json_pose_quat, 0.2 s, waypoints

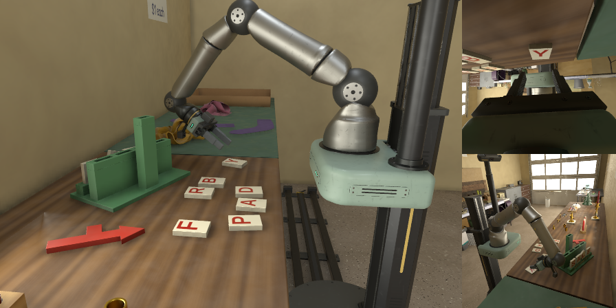R 417 -117 72, -78 26 -57, -29 -96 -3, 55. Base. Camera 275 971 374, 10 -95 -30, -99 -11 0
{"arm": {"position": [0.417, -0.117, 0.072], "rotation": [0.082, -0.878, 0.123, 0.455], "gripper": 0.055}, "base": [0.000, 0.000, 0.000]}

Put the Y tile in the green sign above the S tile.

{"arm": {"position": [0.409, -0.119, 0.052], "rotation": [0.076, -0.863, 0.137, 0.480]}}
